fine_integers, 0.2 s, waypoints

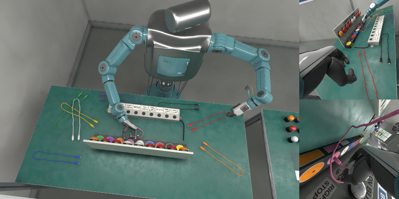R 613 -221 92, 96 4 -26, -10 97 -23, 13, tips 18 27 107, 18 66 108, 7 44 71. L 371 399 189, -17 -20 -97, -76 65 0, 10, tips 18 -29 106, 18 -65 108, 6 -43 74. Base. Camera 853 -107 1293, -42 -2 -91, -11 99 3
61293,-22070,9191,-2602,18178,-1442,1276,1773,2732,10716,1764,6602,10752,662,4414,7101,37136,39948,18916,12194,-26278,1562,964,1771,-2946,10620,1767,-6489,10781,579,-4330,7397,0,0,0

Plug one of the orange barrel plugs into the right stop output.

61345,-22057,13545,-1874,19189,-582,977,1756,2862,10632,1784,6524,10756,662,4311,7423,37180,39971,18865,12195,-26273,1557,957,1766,-2882,10649,1764,-6446,10774,571,-4344,7424,4,-27,-2
